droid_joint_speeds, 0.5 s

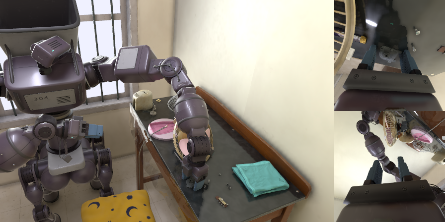R joints 87 36 -45 122 -116 45 -35, 568 145 1024, 8 95 -29, -73 -14 -67, 40. L joints -56 139 56 71 123 -57 110, 741 463 823, 1 -6 -100, 98 22 -1, 60. Torso joints 106. Camera 1351 63 1591, -77 35 -53, 39 92 4

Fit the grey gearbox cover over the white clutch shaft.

[0.00, 0.00, 0.00, 0.00, 0.00, 0.00, 0.00, 0.57, 0.01, 0.00, 0.00, 0.00, -0.01, 0.00, 0.01, 0.66, 0.000]
